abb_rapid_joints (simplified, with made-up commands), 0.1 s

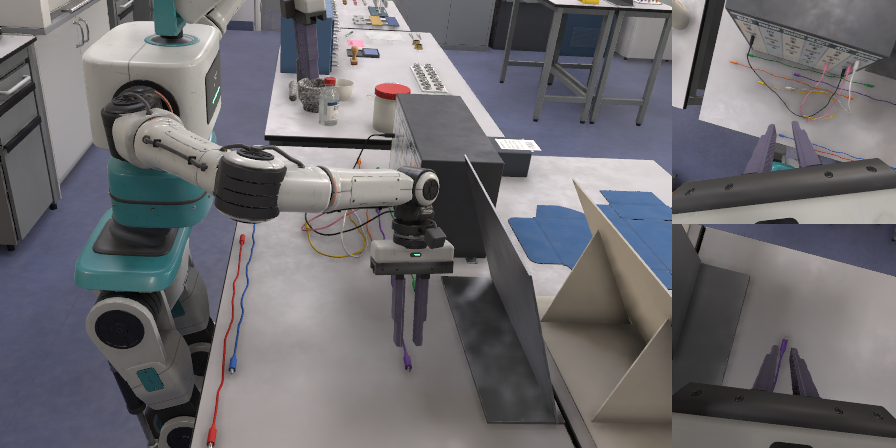R joints 96 52 -108 89 -100 85 -57, 510 -388 908, 3 -28 -96, -100 -9 0, 22. L joints 140 40 -95 114 128 -100 99, 331 159 1202, 13 6 -99, 42 -91 0, 30. Torso joints 383. Base. Camera 323 -1235 1593, 6 87 -48, 100 -3 5
T_ROB_R: MoveAbsJ [96.3,51.8,-108.2,89.2,-99.6,85.4,-57.1], v10, fine, tool0;
T_ROB_R: g_MoveTo 21.6;
T_ROB_L: MoveAbsJ [140.0,40.3,-95.5,113.9,127.9,-100.3,99.2], v10, fine, tool0;
T_ROB_L: g_MoveTo 29.8;
Set_torso [382.6];
Set_base [0.0,0.0,0.0];

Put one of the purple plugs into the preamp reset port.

T_ROB_R: MoveAbsJ [94.3,51.5,-110.5,87.8,-100.6,81.5,-56.9], v200, fine, tool0;
T_ROB_L: MoveAbsJ [139.9,40.4,-95.6,114.4,127.8,-100.0,99.3], v20, fine, tool0;
Set_torso [385.0];
Set_base [-0.1,0.0,0.0];
